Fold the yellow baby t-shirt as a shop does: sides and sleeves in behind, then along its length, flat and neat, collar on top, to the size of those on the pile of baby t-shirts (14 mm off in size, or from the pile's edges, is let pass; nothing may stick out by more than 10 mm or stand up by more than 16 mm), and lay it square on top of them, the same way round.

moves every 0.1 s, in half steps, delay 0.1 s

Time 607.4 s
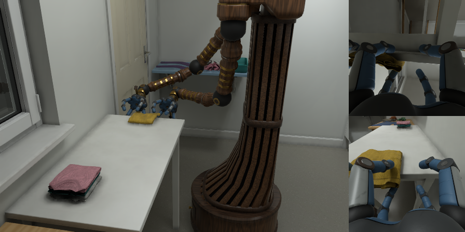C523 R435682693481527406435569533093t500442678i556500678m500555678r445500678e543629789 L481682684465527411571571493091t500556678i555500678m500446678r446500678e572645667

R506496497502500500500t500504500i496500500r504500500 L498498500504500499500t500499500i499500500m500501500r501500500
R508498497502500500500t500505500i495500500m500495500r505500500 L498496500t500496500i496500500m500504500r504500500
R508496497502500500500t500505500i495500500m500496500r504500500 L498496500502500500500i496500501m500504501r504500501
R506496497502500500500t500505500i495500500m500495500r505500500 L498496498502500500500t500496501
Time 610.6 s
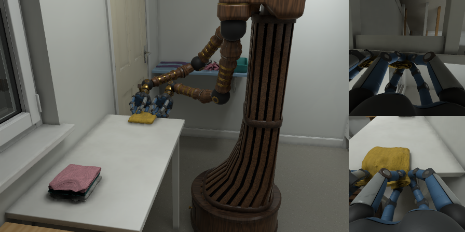C523 R443681693482540410437566542011t500482679i516500677m500513678r482503679e546625799 L474681686466540415573568503015t500517678i518501678m498482680r485500678e570644671

R502502498502500500500t500516492i487500492m500485491r521497488 Lt500495497i489498494m502513492r510500494
Rt500515492i487501492m501485491 Lt500488493i480498488m502521487r518500489
Rr520496488 Li480498488m502522487r519500488
Li482498490r518500490
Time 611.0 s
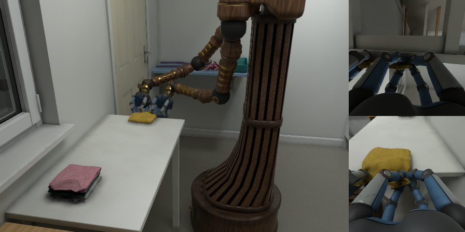C523 R443681693482540410438566542005t500485679i512499675m499509676r485504678e546625799 L474681686466540415573568503010t500514676i515502677m497484678r487500677e570644671

Lt500491495
Rt500515492
hold
hold
Rr520495488
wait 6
R501496496 L501494496502500500500
R501490494 L501488496
R501486496504502501500i487501492 L501484496502500500500
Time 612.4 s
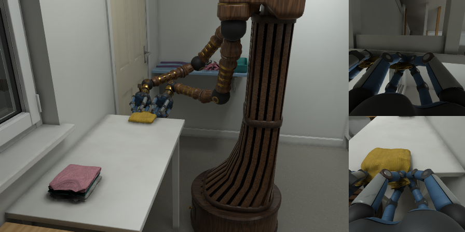C523 R443680693482540410438566542005t500485679i512499675m499509676r485505678e546625799 L474680687465540415573569503009t500513676i514502677m498485678r488500677e570644670

R501482496 L501482496502500500500e507498503
R501478496 L501478496502502500500
R501476496502500500500 L502476498504502501500
R501474496504502499500 L501476494
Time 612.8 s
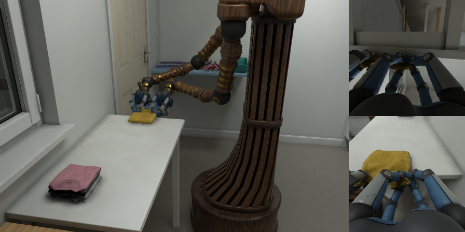C523 R443677692481542411438565544004t500485679i512499675m499509676r486504678e546623801 L474677686465542416573568504008t500513676i514502677m498486678r488500677e571644670

R501474494506502501500t500515491r520496488e487476518 L501474492504500499500
R500472490512500500500e470458525 L500472490510500498500
R500468486520500497500m500485491 L500470488518500497500
R497466482524502496500 L499468482524500496500
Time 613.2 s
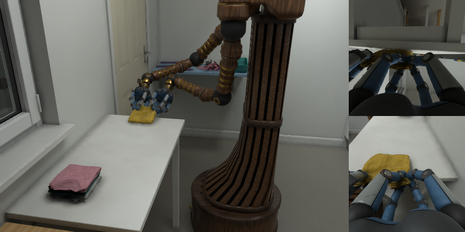C523 R443671691481547414438563548004t500485679i512499675m500509676r486504678e543617806 L474671685465546419573568506008t500513676i514502677m498486678r488500677e572645668

R497464480526502496500 L499466480526500496500
R499466478527500494500 L499466478525500494500
R498464476528500496500 L498464476525500494500
R498464474528502496500e425410490 L496464474526500496500
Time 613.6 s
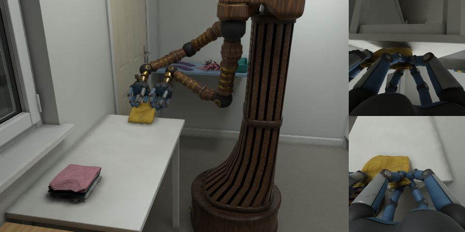C523 R442665688482563424441555559004t500485679i512499675m500509676r486504678e529599811 L473665682466562429576562519008t500513676i514502677m498486678r488500677e572647664

R496464474528502496500e426408479 L496464472528500496500e501502496
R496464472528500496500e428416467 L497466470528500496500
R498466472526500496500e437426463 L498468472526500496500
R499476480516502497500e461458472 L499480480514500498500
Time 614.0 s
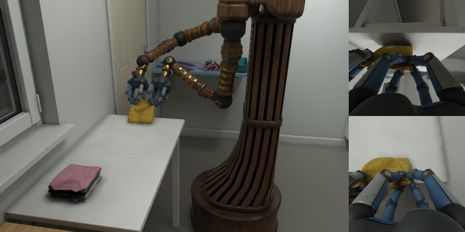C523 R441658683484578439443543570004t500485679i512499675m500509676r486504678e513579807 L472658677469577444578554531008t500513676i514503677m498486678r488500677e572647662

L501492492504500499500
R502500500502500500500
hold
hold
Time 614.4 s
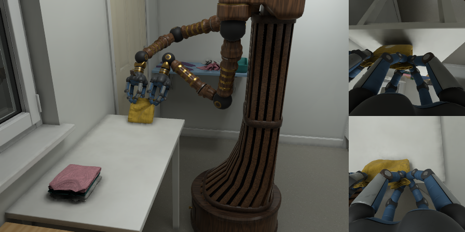C523 R440655681485582445444538574004t500485679i512499675m500509676r486504678e508573804 L472655675469581450579551534008t500513676i514503677m498486678r488500677e572647662

hold
hold
L502500498
hold
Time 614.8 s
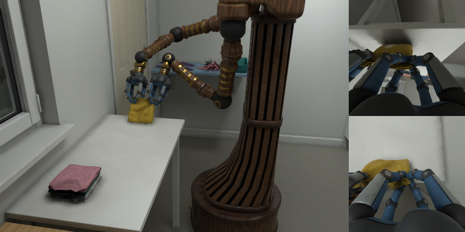C523 R440656681485582445444538573004t500485679i512499675m500509676r486504678e508573804 L472655675469581449579551534008t500513676i514503677m498486678r488500677e572647662

L502500498
L502500498502500500500
hold
R500492490506500499500 L500490490506500499500e504496510
R499478478518500499500 L499476478518500497500e505494517
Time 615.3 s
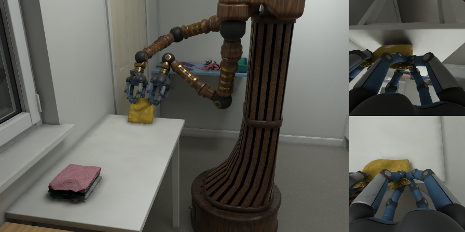C523 R440656681485583446444538574004t500485679i512499675m500509676r486504678e508573804 L472656675470581450579551535008t500513676i514503677m498486678r488501677e572647662

R495466470528500498500 L495468470528500496500e502490528
R491464467530500495500 L493466467530500497500e498484537
R487464470528502496500 L489466469528500498500e493480546
R488466474528502498500 L488466474526500496500e484474555
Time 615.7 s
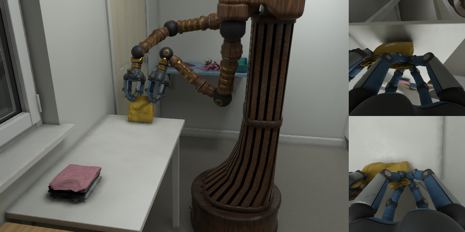C523 R439649676487592462445525580004t500485679i512499675m500509676r486504678e498562793 L470649669472590467580541544008t500513676i514503677m498486678r488501677e572645667

R486466476528500498500 L486466476526500496500e478466562
R484468476528500498500 L484468478526500496500e475460569
R484468478528500498500 L485470480524500498500e469454572
R485470480526500498500 L485472480524498498500e465448572
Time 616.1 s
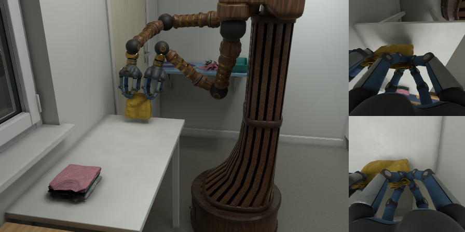C523 R435643672489598482446509583004t500485679i512499675m500509676r486504678e489550777 L467643665475596486582528550008t500513676i514503677m498486678r488501677e568638680

R487470482522500499500 L487472482522498499500e460446569
R488472486518500499500 L488472488516500497500e461448559
R490474489512498500500 L491474491510500498500e465456546
R493476493508498501500 L493476493506500501500e473464535
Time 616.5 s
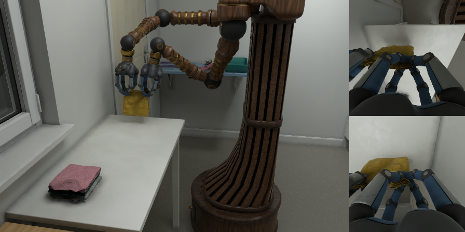C523 R432637669490599497446498584004t500485679i512499675m500509676r486504678e485542762 L463637663477597500582519554008t500513676i514503677m498486678r488501677e561627695

R495478495506500501500 L495478495504500501500e478472526
R497478496504500501500 L497478494502498502500e479474522
R497480496504500501500 L499482496502498502500e485476521
R500484498 L500484498502500502500e487478518
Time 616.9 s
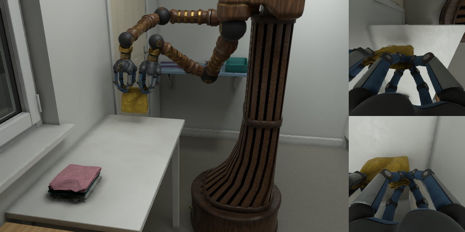C523 R430632668490600500445494583004t500485679i512499675m500509676r486504678e484539758 L462632662476597504581518556008t500513676i514503677m498486678r488501677e556620701

R502488498502500502500 L500486498502500500500e486482512
R502494500 L502492500
hold
hold
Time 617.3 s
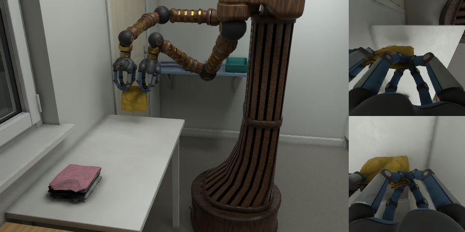C523 R430630668489599502445493583004t500485679i512499675m500509676r486504678e484537757 L462630661477597505581517556008t500513676i514503677m498486678r488501677e554617704

hold
hold
hold
R502498502 L502498502
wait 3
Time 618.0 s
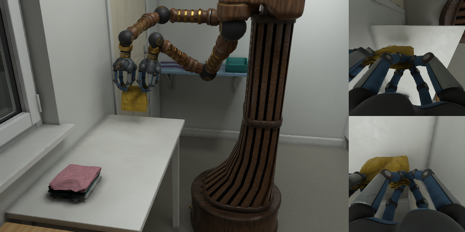C523 R430630668489599502445493583004t500485679i512499675m500509676r486504678e484537757 L462630662477597505581517556008t500513676i514503677m498486678r488501677e554617704

R502498500
B500502500
B500507500
B500515500
B500523499
B500531499
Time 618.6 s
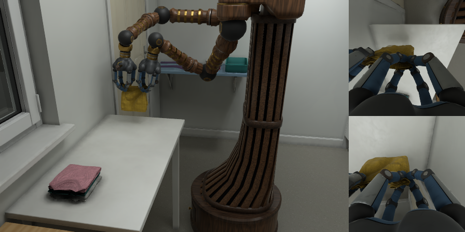C523 R430630666489599501445493583004t500485679i512499675m500509676r486504678e484537754 L461630660476597504581517556008t500513676i514503677m498486678r488501677e554617701

B500538500
B501544500
B501550499
R500498500 B501555498
